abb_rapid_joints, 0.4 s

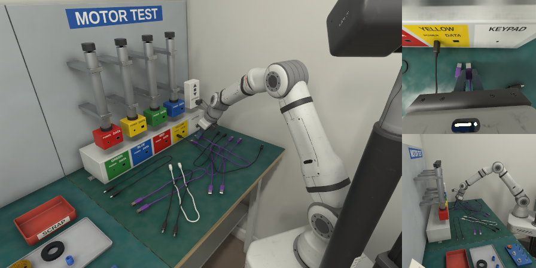R joints -12 33 92 25 32 -46, 705 185 35, 37 30 -88, 63 -77 0, 14. Torso joints 329. Base. Camera -269 484 616, 83 -26 -49, -30 -95 0
MoveAbsJ [-11.8,33.2,91.8,24.8,31.9,-46.0], vmax, fine, tool0;
g_MoveTo 13.7;
Set_torso [328.6];
Set_base [0.0,0.0,0.0];

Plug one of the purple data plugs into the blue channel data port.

MoveAbsJ [-15.5,26.3,95.2,19.8,32.7,-36.2], vmax, fine, tool0;
g_MoveTo 0.0;
Set_base [0.2,0.0,0.0];
